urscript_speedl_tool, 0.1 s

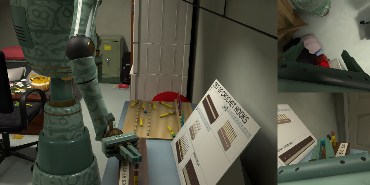R 1 465 807, 50 0 -86, -86 0 -50, 11. L -247 482 1762, 0 100 0, -62 0 79, 110. Base. Camera 566, 1 31 95, 100 -2 0

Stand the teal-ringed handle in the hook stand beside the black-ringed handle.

speedl(in_tool([0.000, 0.000, 0.000, 0.00, 0.00, 0.00]), a=5) # right
rq_move(255) # right
speedl(in_tool([0.000, 0.000, 0.000, 0.00, 0.00, 0.00]), a=5) # left
rq_move(0) # left
set_base([0.000, 0.000, 0.00])
